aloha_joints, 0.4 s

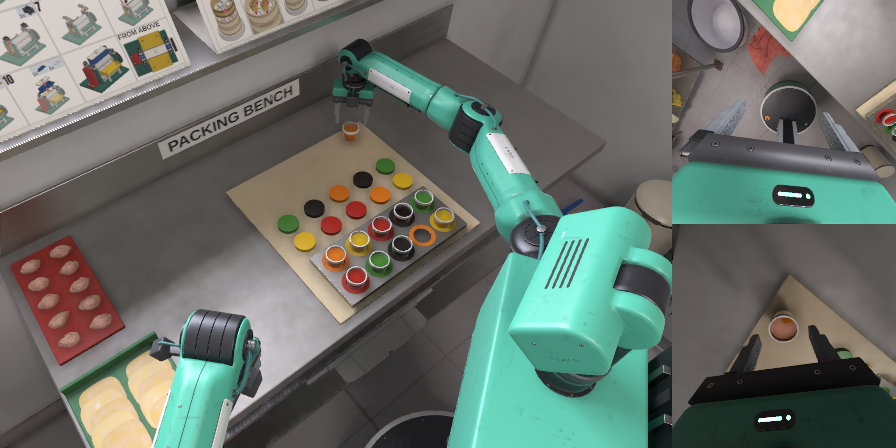R joints 67 65 -58 47 -104 92 -126, 591 -750 81, 0 1 -100, -97 -26 0, 70. L joints 101 40 -84 116 -76 98 -102, 482 134 261, 0 0 -100, 0 -100 0, 110. Torso joints 641. Base. Camera 261 348 1083, 19 -57 -80, -94 -35 3
[1.769, 0.693, -1.465, 2.033, -1.330, 1.708, -1.776, 1.00, 1.172, 1.127, -1.012, 0.820, -1.812, 1.597, -2.193, 0.64, 0.641, 0.000, 0.000, 0.000]

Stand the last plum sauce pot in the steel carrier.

[1.769, 0.692, -1.465, 2.032, -1.330, 1.709, -1.776, 1.00, 1.160, 1.127, -1.014, 0.822, -1.811, 1.582, -2.190, 0.64, 0.641, 0.000, 0.000, 0.001]
